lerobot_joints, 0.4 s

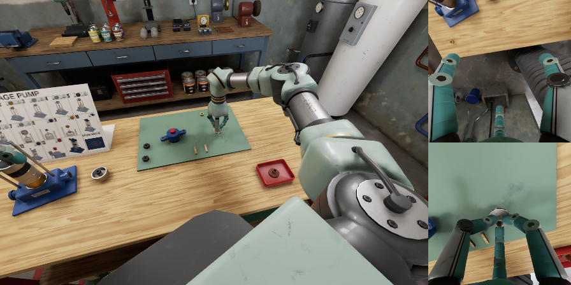R joints 85 44 -108 61 -107 83 -27, 585 -409 70, 0 0 -100, -95 -32 0, 11, tips 0 -14 146, 12 6 147, -12 7 146. L joints 119 44 -93 106 -109 125 -70, 438 215 395, 0 0 -100, 0 -100 0, 142, tips 0 82 147, 71 -41 147, -71 -41 147. Torso joints 427. Base. Head -35 48. Camera 92 -46 640, 55 -38 -74, -57 -82 0
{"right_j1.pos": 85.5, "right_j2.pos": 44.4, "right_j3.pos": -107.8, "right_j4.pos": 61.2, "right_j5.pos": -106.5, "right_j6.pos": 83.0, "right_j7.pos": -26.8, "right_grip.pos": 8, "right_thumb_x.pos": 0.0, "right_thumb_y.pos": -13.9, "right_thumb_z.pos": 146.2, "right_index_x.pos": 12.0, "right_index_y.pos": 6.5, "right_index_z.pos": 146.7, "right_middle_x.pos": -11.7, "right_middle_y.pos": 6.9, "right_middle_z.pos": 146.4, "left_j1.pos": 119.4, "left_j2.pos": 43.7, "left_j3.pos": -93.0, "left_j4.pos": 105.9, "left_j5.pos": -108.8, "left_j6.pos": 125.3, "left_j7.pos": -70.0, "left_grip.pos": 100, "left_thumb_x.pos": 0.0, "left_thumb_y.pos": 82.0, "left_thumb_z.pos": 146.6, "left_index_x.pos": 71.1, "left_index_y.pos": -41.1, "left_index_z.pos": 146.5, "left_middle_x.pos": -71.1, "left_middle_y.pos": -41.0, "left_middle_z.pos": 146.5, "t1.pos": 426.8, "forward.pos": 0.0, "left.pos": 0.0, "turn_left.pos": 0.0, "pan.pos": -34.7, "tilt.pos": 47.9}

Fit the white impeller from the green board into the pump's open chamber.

{"right_j1.pos": 93.7, "right_j2.pos": 45.7, "right_j3.pos": -109.0, "right_j4.pos": 67.3, "right_j5.pos": -107.9, "right_j6.pos": 90.4, "right_j7.pos": -24.9, "right_grip.pos": 0, "right_thumb_x.pos": 0.0, "right_thumb_y.pos": -5.3, "right_thumb_z.pos": 142.0, "right_index_x.pos": 0.3, "right_index_y.pos": 1.1, "right_index_z.pos": 140.7, "right_middle_x.pos": -0.6, "right_middle_y.pos": 0.5, "right_middle_z.pos": 140.0, "left_j1.pos": 119.4, "left_j2.pos": 43.7, "left_j3.pos": -93.0, "left_j4.pos": 105.9, "left_j5.pos": -108.8, "left_j6.pos": 125.3, "left_j7.pos": -70.0, "left_grip.pos": 100, "left_thumb_x.pos": 0.0, "left_thumb_y.pos": 82.0, "left_thumb_z.pos": 146.6, "left_index_x.pos": 71.1, "left_index_y.pos": -41.1, "left_index_z.pos": 146.5, "left_middle_x.pos": -71.1, "left_middle_y.pos": -41.0, "left_middle_z.pos": 146.5, "t1.pos": 426.8, "forward.pos": -0.1, "left.pos": -0.2, "turn_left.pos": 0.0, "pan.pos": -34.7, "tilt.pos": 47.9}
